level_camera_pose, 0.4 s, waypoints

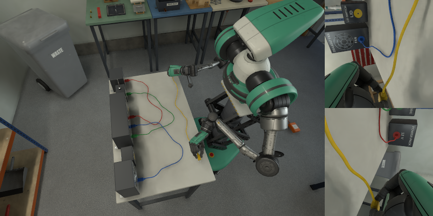R 63 928 947, -18 61 78, -98 -1 -22, 4, tips 15 32 124, 16 58 125, 7 44 66, -10 41 58, -22 41 53. L 192 929 317, 17 60 -78, 98 -1 20, 3, tips 15 -33 124, 16 -57 126, 7 -44 66, -10 -40 59, -21 -39 54. Base. Camera 1801, 0 83 56, 100 0 0
R516732487482561578402499478004t500500500i500500500m500500500r500500500l500500500 L548732329517560422598499520003t500500500i500500500m500500500r500500500l500500500 B500500500

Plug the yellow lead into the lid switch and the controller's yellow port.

R509728480474566571406500466000t500507498i501494498l501499500 L541729329504565424600499504000t501484495i502515494m500499496r500499498l500499498
